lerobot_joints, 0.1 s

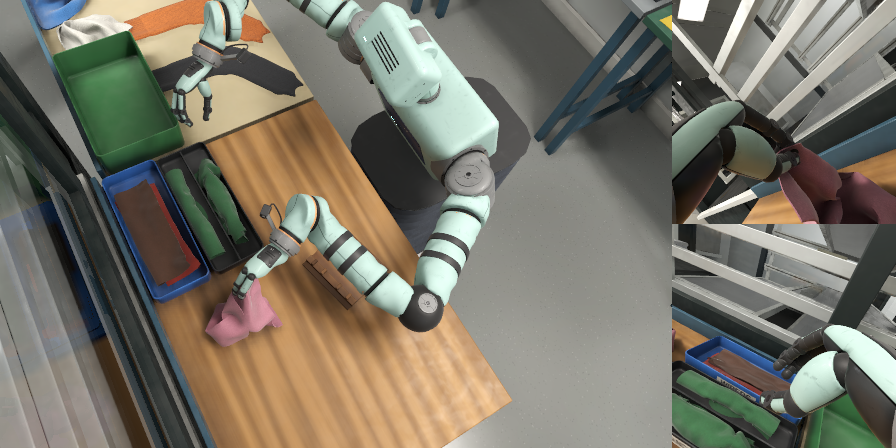R joints 120 88 -70 112 103 -57 80, 613 -158 1018, 17 51 -84, 97 6 23, 25, tips 13 21 105, 18 58 105, 4 58 105. L joints 99 62 -61 114 57 -122 133, 689 201 941, 63 21 -75, -66 -37 -65, 0, tips 14 -37 103, 18 -46 105, 4 -42 104. Torso joints 73. Base. Camera 741 506 1938, -27 -31 -91, -87 49 8
{"right_j1.pos": 119.7, "right_j2.pos": 88.0, "right_j3.pos": -70.3, "right_j4.pos": 112.0, "right_j5.pos": 103.4, "right_j6.pos": -56.9, "right_j7.pos": 80.0, "right_grip.pos": 31, "right_thumb_x.pos": 12.6, "right_thumb_y.pos": 20.6, "right_thumb_z.pos": 104.5, "right_index_x.pos": 17.7, "right_index_y.pos": 58.1, "right_index_z.pos": 105.5, "right_middle_x.pos": 3.7, "right_middle_y.pos": 58.1, "right_middle_z.pos": 105.3, "left_j1.pos": 98.6, "left_j2.pos": 62.0, "left_j3.pos": -61.0, "left_j4.pos": 113.5, "left_j5.pos": 56.8, "left_j6.pos": -122.1, "left_j7.pos": 132.9, "left_grip.pos": 0, "left_thumb_x.pos": 13.7, "left_thumb_y.pos": -36.9, "left_thumb_z.pos": 102.6, "left_index_x.pos": 18.3, "left_index_y.pos": -45.9, "left_index_z.pos": 105.1, "left_middle_x.pos": 3.7, "left_middle_y.pos": -42.1, "left_middle_z.pos": 103.5, "t1.pos": 72.9, "forward.pos": 0.0, "left.pos": 0.0, "turn_left.pos": 0.0}

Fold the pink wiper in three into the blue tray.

{"right_j1.pos": 119.6, "right_j2.pos": 87.9, "right_j3.pos": -70.3, "right_j4.pos": 112.0, "right_j5.pos": 103.3, "right_j6.pos": -56.8, "right_j7.pos": 79.9, "right_grip.pos": 31, "right_thumb_x.pos": 12.8, "right_thumb_y.pos": 21.0, "right_thumb_z.pos": 104.6, "right_index_x.pos": 17.7, "right_index_y.pos": 57.9, "right_index_z.pos": 105.4, "right_middle_x.pos": 3.7, "right_middle_y.pos": 58.2, "right_middle_z.pos": 105.3, "left_j1.pos": 100.9, "left_j2.pos": 63.9, "left_j3.pos": -58.7, "left_j4.pos": 113.9, "left_j5.pos": 59.2, "left_j6.pos": -119.1, "left_j7.pos": 127.7, "left_grip.pos": 0, "left_thumb_x.pos": 15.5, "left_thumb_y.pos": -52.2, "left_thumb_z.pos": 95.3, "left_index_x.pos": 16.9, "left_index_y.pos": -33.8, "left_index_z.pos": 99.7, "left_middle_x.pos": 4.0, "left_middle_y.pos": -39.3, "left_middle_z.pos": 102.3, "t1.pos": 73.0, "forward.pos": 0.0, "left.pos": 0.0, "turn_left.pos": 0.0}
